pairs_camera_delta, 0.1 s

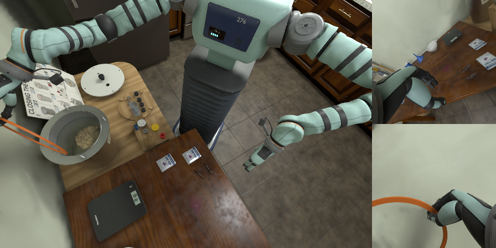R -462 -8 420, -33 80 50, -36 38 -85, 0, tips 12 37 103, 17 44 105, 4 42 104. L 251 148 669, -7 43 90, 66 -66 37, 32, tips 13 -17 104, 17 -61 105, 3 -62 105. Base. Camera 868, 7 -44 -90

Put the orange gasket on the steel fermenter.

R: position x=-4 y=+28 z=+3 rotation rx=-0.1 ry=-0.3 rz=+0.1 thumb thumb_x=+2 thumb_y=+10 thumb_z=-3 index index_x=+0 index_y=-8 index_z=-3 middle middle_x=-1 middle_y=-2 middle_z=-1 | L: position x=+0 y=+0 z=+0 grip=+1 thumb thumb_x=+0 thumb_y=+0 thumb_z=-1 index index_x=+0 index_y=+0 index_z=+0 middle middle_x=+0 middle_y=+0 middle_z=+0 | base forward=+0 left=+0 turn_left=+0.0
